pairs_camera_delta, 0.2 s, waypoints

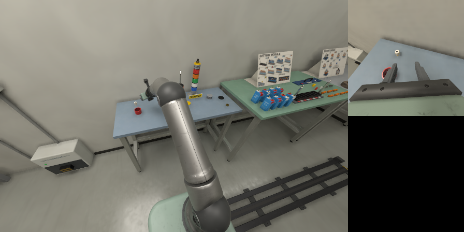R -230 -147 920, -49 8 87, 76 -44 47, 48. Base. Camera 1396, 0 -72 -69

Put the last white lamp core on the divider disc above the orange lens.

position x=-41 y=+5 z=+32 rotation rx=+0.5 ry=-0.3 rz=+0.3 grip=-2
